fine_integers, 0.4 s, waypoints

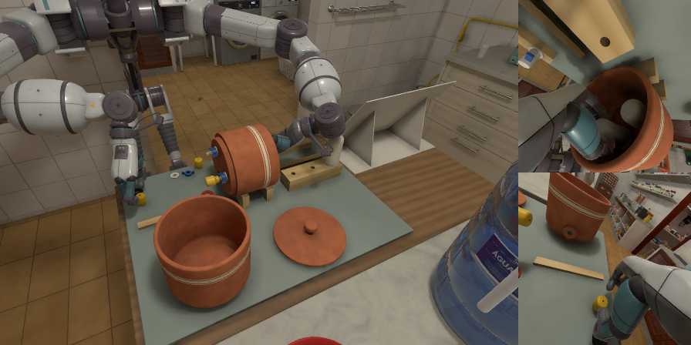R 677 -100 57, 1 0 -100, 92 -38 1, 25, tips 24 27 133, 25 90 135, 9 54 92. L 711 249 156, -14 -98 12, 61 1 79, 41, tips 22 -28 153, 30 -88 154, 6 -90 154. Base. Camera 1372 -52 656, -68 35 -64, 44 90 2
67692,-10033,5709,26090,17418,76,2461,2409,2677,13346,2474,8962,13520,887,5394,9238,71107,24924,15608,14382,3684,-6411,4075,2155,-2802,15290,3024,-8812,15444,567,-9022,15448,0,0,0

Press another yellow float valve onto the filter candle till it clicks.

67621,-9917,3240,26096,17417,87,2444,2403,2681,13360,2463,8956,13523,889,5464,9169,71074,25087,15620,14393,3656,-6413,2552,2214,-5394,14594,2948,-6994,14942,627,-7997,15132,-14,-3,0
